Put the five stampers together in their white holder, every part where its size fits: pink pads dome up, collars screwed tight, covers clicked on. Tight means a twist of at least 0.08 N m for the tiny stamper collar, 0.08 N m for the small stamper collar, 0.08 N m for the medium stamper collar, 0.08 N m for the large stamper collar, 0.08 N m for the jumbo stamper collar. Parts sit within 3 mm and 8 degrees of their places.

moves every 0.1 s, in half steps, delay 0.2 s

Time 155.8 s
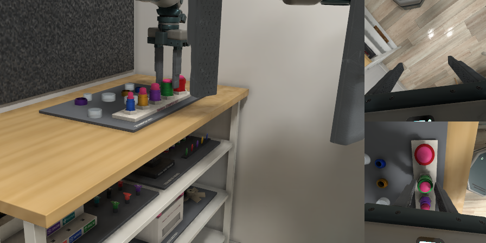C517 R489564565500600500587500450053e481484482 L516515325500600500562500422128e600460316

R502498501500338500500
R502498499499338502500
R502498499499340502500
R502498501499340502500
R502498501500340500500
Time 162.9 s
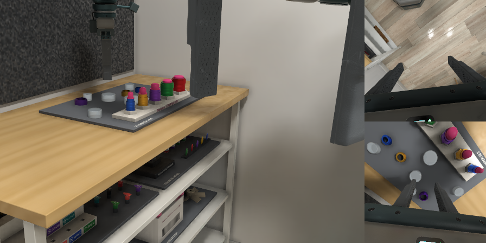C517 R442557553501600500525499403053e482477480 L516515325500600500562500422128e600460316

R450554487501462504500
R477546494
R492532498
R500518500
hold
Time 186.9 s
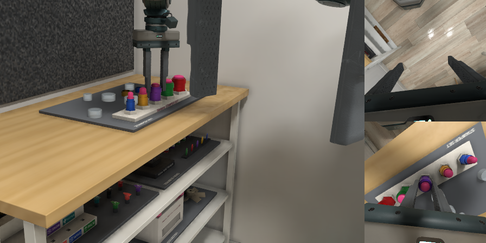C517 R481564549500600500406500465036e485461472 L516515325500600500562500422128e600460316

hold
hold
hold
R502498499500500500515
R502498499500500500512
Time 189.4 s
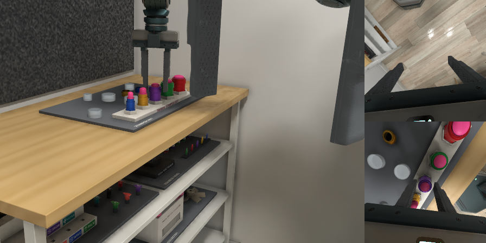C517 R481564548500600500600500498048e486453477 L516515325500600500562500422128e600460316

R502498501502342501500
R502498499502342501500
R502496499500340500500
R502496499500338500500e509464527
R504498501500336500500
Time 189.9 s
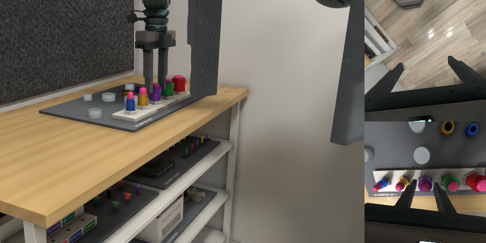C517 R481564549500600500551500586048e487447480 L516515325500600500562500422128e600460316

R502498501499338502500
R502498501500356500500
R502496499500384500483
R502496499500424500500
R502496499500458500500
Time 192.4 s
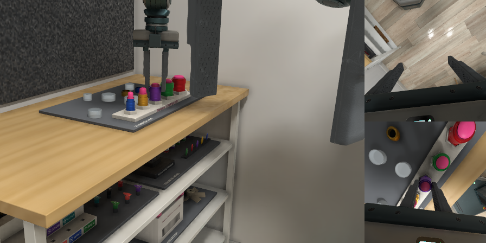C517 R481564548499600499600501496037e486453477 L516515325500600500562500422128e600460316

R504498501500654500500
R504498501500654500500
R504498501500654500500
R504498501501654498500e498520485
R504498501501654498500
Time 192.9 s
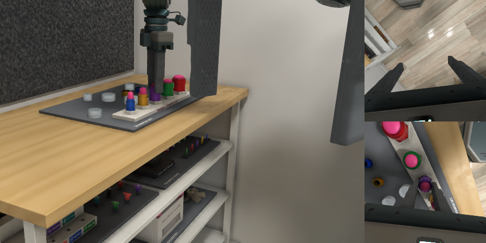C517 R481564548500600500548500412037e486457474 L516515325500600500562500422128e600460316

R504498501501652498500
R504498501500634500500
R504498501500610500500
R502498501500574500500
R502498501
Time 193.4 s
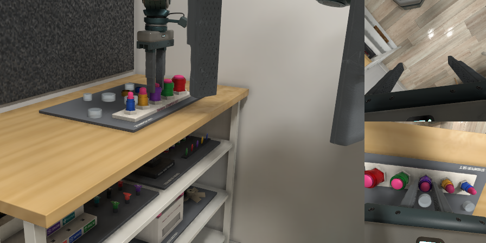C517 R481564548500600499446500416038e485460473 L516515325500600500562500422128e600460316

hold
hold
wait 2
R504498501500502500515
hold
hold
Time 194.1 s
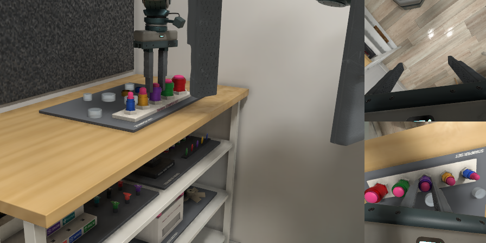C517 R481564549500600499427500431036e485461472 L516515325500600500562500422128e600460316

R502498499
R502496499
R502488499
R502474499
R502454499e509470488
R501436502e511460489
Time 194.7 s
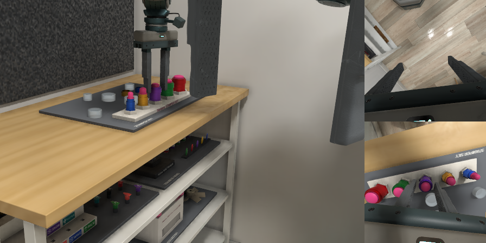C517 R481564549500600499427500432051e485461472 L516515325500600500562500422128e600460316

R490438516e508466502
R474450535500502500500e500480523
R450474561500504500500
R431494587500506500497
R416512604500508500500
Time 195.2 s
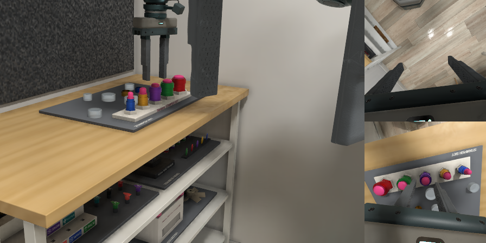C517 R480554550500600500427500432051e486455473 L516515325500600500562500422128e600460316

R410526613502508501500
R413540607501508502500
R420552597501508502500
R439560575
R457564553
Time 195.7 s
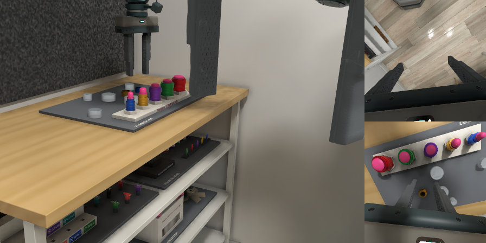C517 R466556567501600499424501435048e482462491 L516515325500600500562500422128e600460316

R475554531
R490542516
R497524505
hold
hold
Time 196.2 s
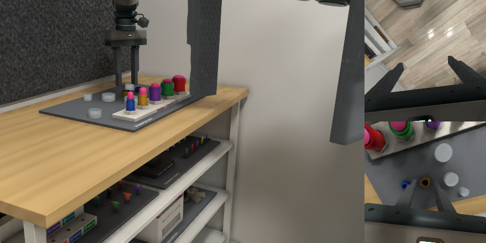C517 R456568579501600499422500437048e481473503 L516515325500600500562500422128e600460316

hold
hold
R502506501
R504512501
R504520501
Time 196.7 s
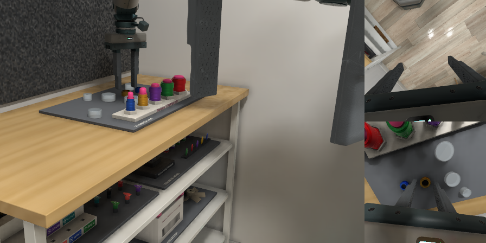C517 R455570579500600500422500438048e481474504 L516515325500600500562500422128e600460316

R504526501
R502524499
R502520499
hold
hold
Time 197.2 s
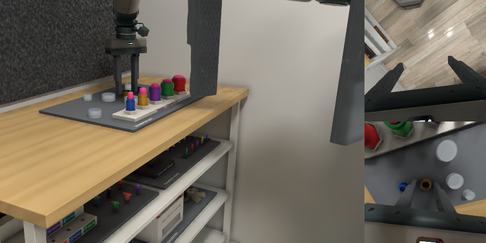C517 R455574580500600500422500437048e481476505 L516515325500600500562500422128e600460316

hold
R502498501500502500460
R502498501500502500460
R502498501500500500463
hold
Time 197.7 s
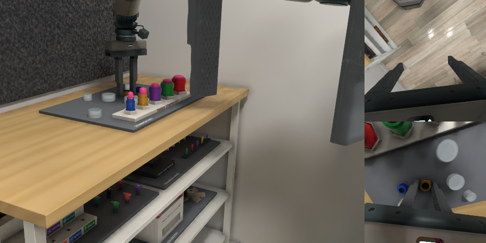C517 R455575579500600500422500438032e481477505 L516515325500600500562500422128e600460316

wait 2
R502484499
R503466497499496502500
R507436488499482502500
R514412473500460500500e504434464
R522400448500426500500
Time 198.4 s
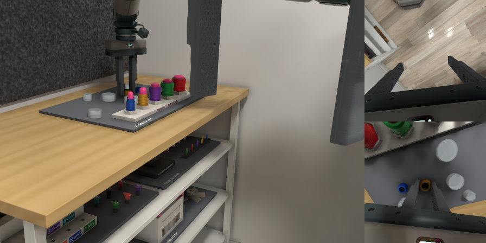C517 R455574580500600500422500437032e481476504 L516515325500600500562500422128e600460316

R530400425500392500500
R536414410500368500500
R540432405501356498500
R542450404501352498500e527418416
R543464402501350498500e532418420
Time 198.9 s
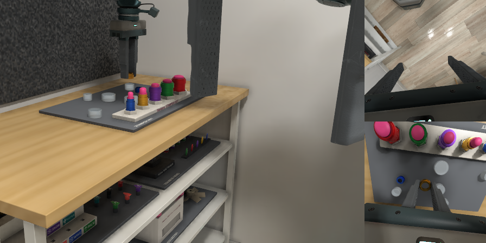C517 R459557570499600500461499408032e483461494 L516515325500600500562500422128e600460316

R543476402500350500500
R541484399500350500500
R541492401500348500500
R541502401501352498500e538438442
R538514411501364498500
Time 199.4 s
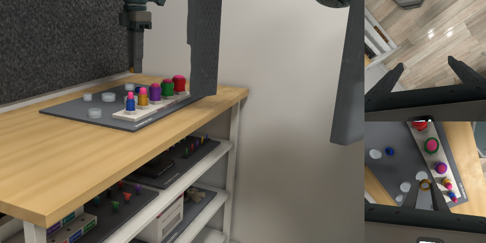C517 R466551551499600500556500417032e489445479 L516515325500600500562500422128e600460316

R533526424500382500500
R523530446500418500500
R515528469
R507520488500480500500
hold
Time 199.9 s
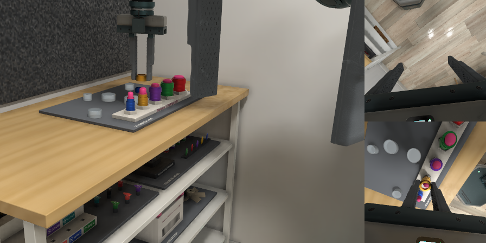C517 R473554535500600500599500488032e495435471 L516515325500600500562500422128e600460316

hold
hold
hold
hold
R502500499
R502502499
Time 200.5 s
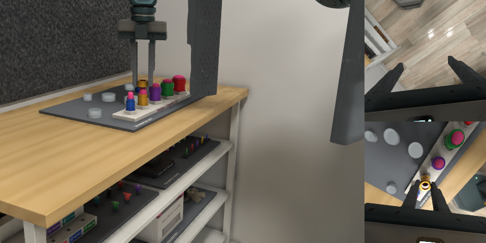C517 R473557533500600500600500497032e494435471 L516515325500600500562500422128e600460316

R502506499
R504508499
R504510501
R502512501
R502512501
R502512499
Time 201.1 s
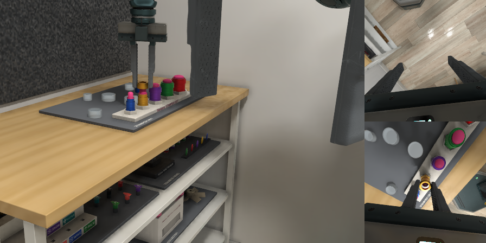C517 R473558533500600500600500497032e494436471 L516515325500600500562500422128e600460316

R502512499
R504512499
R504512501
R502510501
R502506501
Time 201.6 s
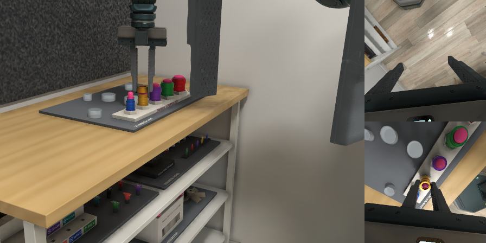C517 R473561533500600500600500497032e493438472 L516515325500600500562500422128e600460316

hold
hold
hold
R502500499500518500500
R502502499500542500500
R502502501500578500500
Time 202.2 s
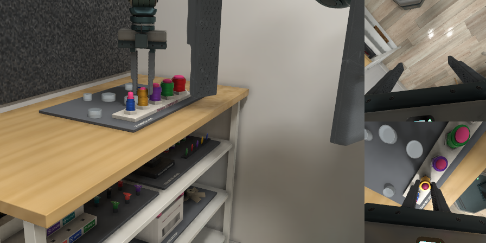C517 R473563533500600500600500497032e492439473 L516515325500600500562500422128e600460316

R502502501500610500500e493532473
R504500501500632500500
R504500499500642500500
R504500499500646500500e494538467
R502500499500646500500
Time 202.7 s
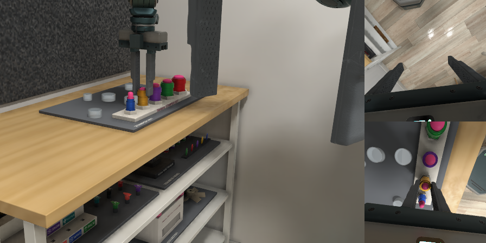C517 R473563533500600500586500449032e491443469 L516515325500600500562500422128e600460316

R502500499500648500500
R502500499500648500500e497534474
R502500499500648500500
R502500499500648500500
R504500499498648499500e497524487
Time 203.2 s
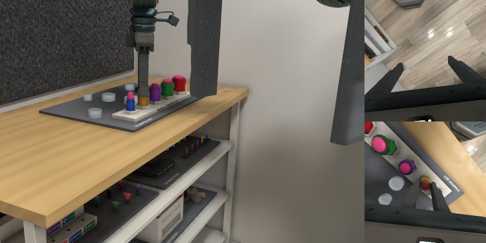C517 R473563533500600500507500400032e490449464 L516515325500600500562500422128e600460316

R502500499498644499500
R502500499498626499500
R502500499500600500500
R502500499500564500500
hold
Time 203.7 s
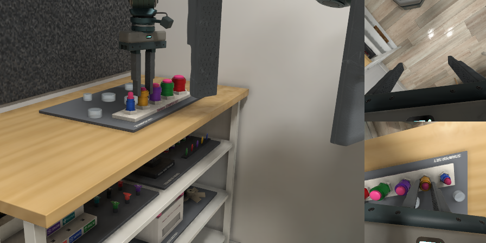C517 R473563533500600500422500437032e490454461 L516515325500600500562500422128e600460316

hold
R502500499499506502500
hold
hold
hold
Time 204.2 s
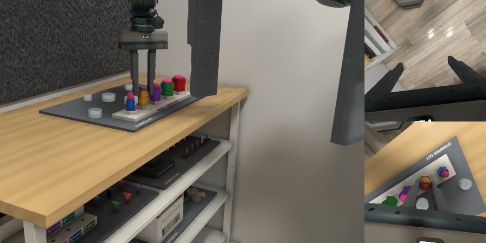C517 R473563533500600500408500461032e490455460 L516515325500600500562500422128e600460316

R502500499500498500514
R502500499500498500511
R502498501500496500500
R502496501500480500500
R502496501500458500500
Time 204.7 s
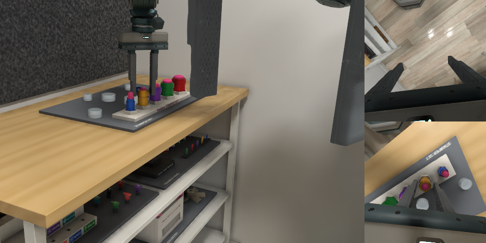C517 R473563533500600500408500462043e490455460 L516515325500600500562500422128e600460316

R502498501500420500500e500488506
R502498499500384500500
R502498499500360500500
R504496501500348500500e503476513
R504498501500344500500
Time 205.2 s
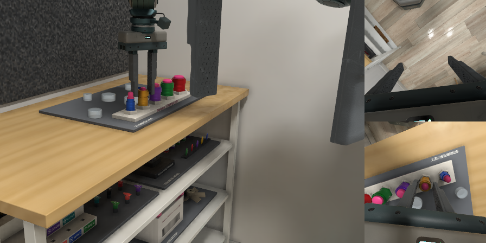C517 R473563533500600500426500433043e490454461 L516515325500600500562500422128e600460316

R502498501500342500500
R502498501500342500500e504472518
R502496499500342500500
R502496499499342502500
R504496499501342502500
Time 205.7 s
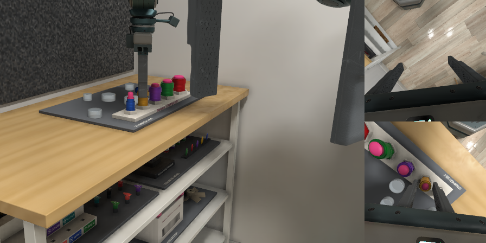C517 R473564533500600500519500402043e490449465 L516515325500600500562500422128e600460316

R502498501499342502500e507464529
R502498501502342501500
R502498501502342501500
R502496501502342501500e510462534
R504496499500342500500
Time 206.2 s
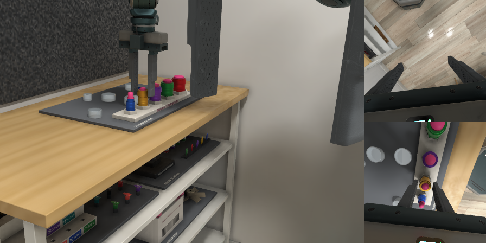C517 R473563533500600500591500458043e491442471 L516515325500600500562500422128e600460316

R502496499500342500500
R502498499500342500500e514454556
R502498501499342502500
R502498499499342502500
R502496501499342502500
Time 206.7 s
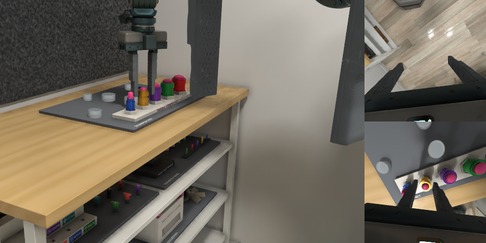C517 R473563533500600500575500566043e494433479 L516515325500600500562500422128e600460316

R502496499500342500500
R502496499500342500500
R502498501500342500500
R500498500499342502500
R502498501499344502500
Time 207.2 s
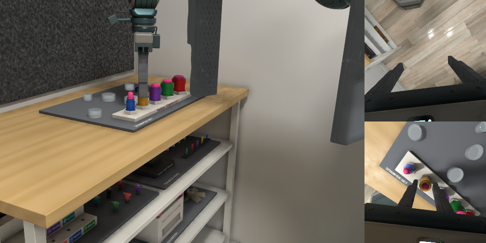C517 R474563533500600500480500598043e498424494 L516515325500600500562500422128e600460316

R502496499499348502500
R502496499502366501500
R501496498502392501460
R500498500500430500460
R501498498500464500468
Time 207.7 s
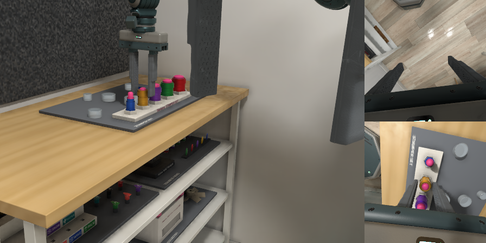C517 R474563533500600500406500534043e503419510 L516515325500600500562500422128e600460316

hold
R502498499499504502500
R502498499499548502500
R502498501499594502500e481512454
R502498501500634500500
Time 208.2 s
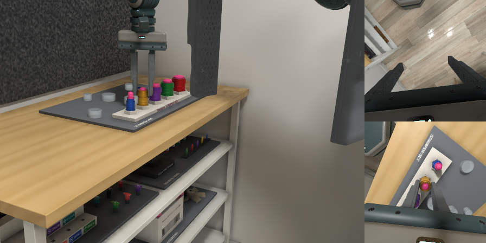C517 R473563533500600500400500504032e503418513 L516515325500600500562500422128e600460316

R502498501500652500500
R502498499500660500500
R502498499500660500500
R502498499500662500500
R502498499500662500500
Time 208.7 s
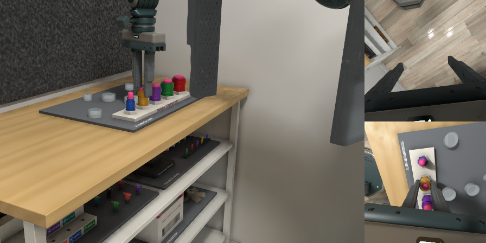C517 R473563533500600500433500574032e500421503 L516515325500600500562500422128e600460316

R502498499500662500500
R502498499500662500500
R502498499500662500500
R502498499500662500500
R502498499500662500500
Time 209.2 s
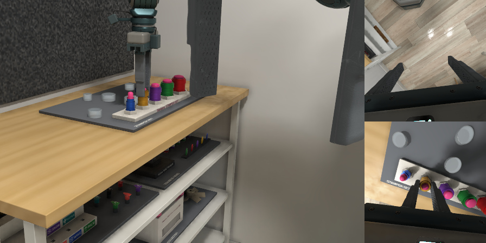C517 R473563533500600500534500594032e495428486 L516515325500600500562500422128e600460316

R502498501500662500500
R502498501500662500500e489552447
R502498501500662500500
R502498501500662500500
R502498501500662500500e491544463
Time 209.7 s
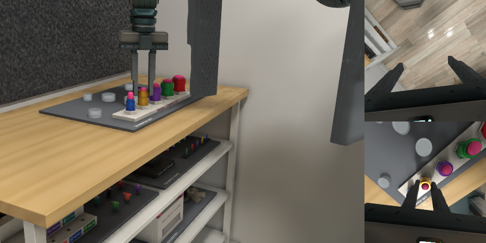C517 R473563533500600500597500525032e492439473 L516515325500600500562500422128e600460316

R502498499500662500500
R502498499500662500500
R502498499500664500500e495538472
R502498501498664499500
R502498501498664499500
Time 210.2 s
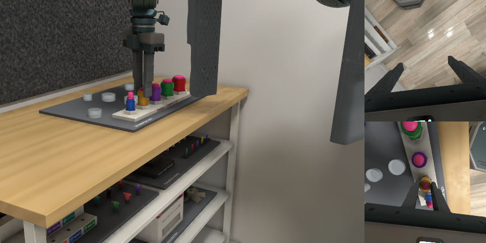C517 R473564533500600500559500420032e491447466 L516515325500600500562500422128e600460316

R502498501500662500500e497530481
R502498499500662500500
R502498499500658500500
R502498499499640502500
R502498499499612502500
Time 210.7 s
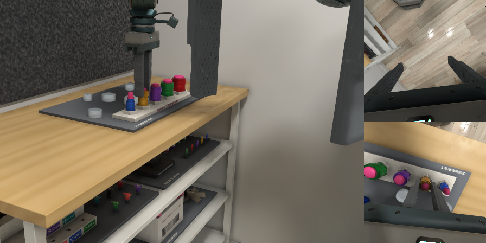C517 R473564533500600500466500406032e490453462 L516515325500600500562500422128e600460316

R502498499500572500500
R502498499500540500500
hold
hold
hold
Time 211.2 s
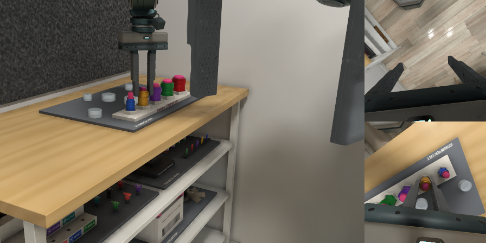C517 R473564533500600500409500459032e490456460 L516515325500600500562500422128e600460316

hold
R502498501500500500514
R502498501498500499511
hold
hold
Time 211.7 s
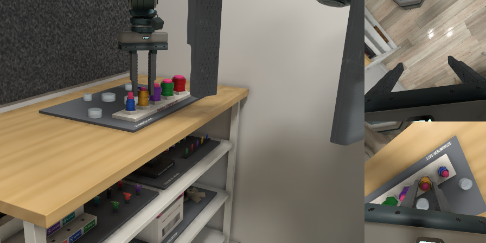C517 R473564533500600500408500462046e490456460 L516515325500600500562500422128e600460316

R502498501499496502500
R502498499499480502500e502492501
R502498499501456502500
R502496499500418500500
R504496501500384500500e502484507
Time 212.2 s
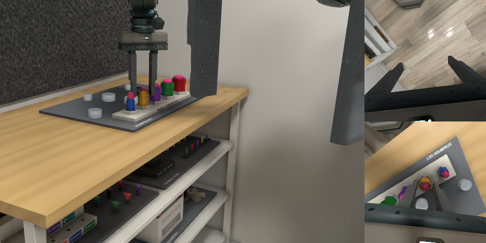C517 R473564533500600500409500458043e489456461 L516515325500600500562500422128e600460316

R502496501500360500500
R502498501500350500500
R502498501502344501500e503476511
R502498499502344501500
R504496499501342502500
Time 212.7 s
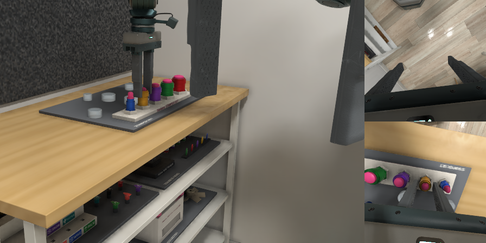C517 R473564533500600500467500406043e490453463 L516515325500600500562500422128e600460316

R504496501500342500500
R504496501500342500500e505472520
R502498501500342500500
R502498501500342500500
R502498499500342500500e507464529
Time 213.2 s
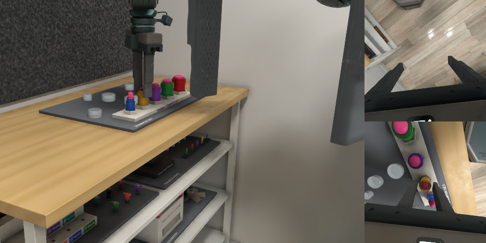C517 R473564533500600500565500424043e490447466 L516515325500600500562500422128e600460316

R502498499500342500500
R502496499501342502500
R502496501499342502500
R502496501499342502500
R502496501500342500500e512456549
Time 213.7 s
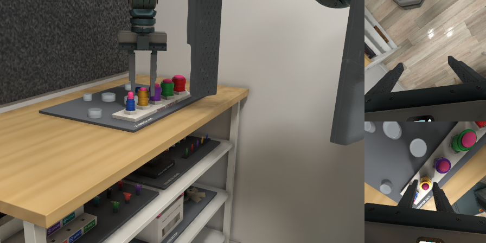C517 R473564533500600500598500519043e492440473 L516515325500600500562500422128e600460316

R502498499500342500500
R502498499499342502500
R502498499499342502500
R502496501499342502500
R502496501501342502500
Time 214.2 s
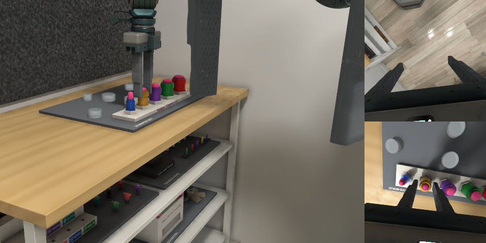C517 R473564533500600500532500595043e494431483 L516515325500600500562500422128e600460316

R502496499502342501500
R502498499500344500500
R502498499500344500500
R501498498500346500500
R500496500499366502500
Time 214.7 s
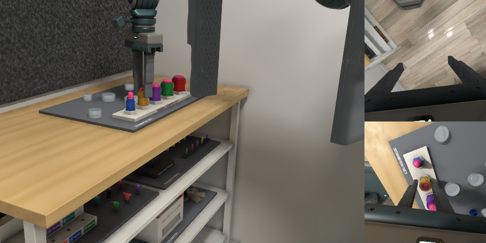C517 R474564533500600500442500581043e499422499 L516515325500600500562500422128e600460316

R502496501499392502460
R502496501500432500460
R502498499500464500462
R502498499
R502498499500504500500
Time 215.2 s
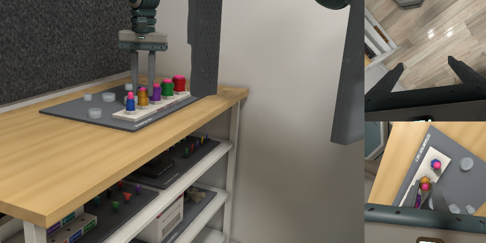C517 R473564533500600500401500510031e503419512 L516515325500600500562500422128e600460316

R502498499500548500500
R502498501500594500500e481514447
R502498501500634500500
R502498501500652500500
R502498501500660500500
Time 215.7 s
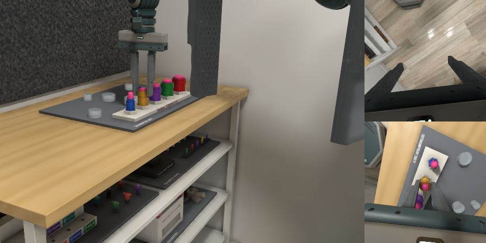C517 R473564533500600500405500531031e502419510 L516515325500600500562500422128e600460316

R502498499500660500500
R502498499500662500500
R502498499500662500500
R502498499500662500500
R502498499500662500500
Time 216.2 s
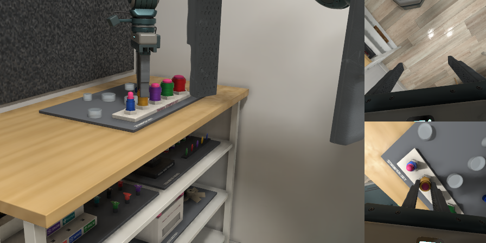C517 R473564533500600500481500598031e497424495 L516515325500600500562500422128e600460316

R502498499500662500500
R502498499500662500500
R502498499500662500500
R502498499500662500500
R502498499500662500500e490548452
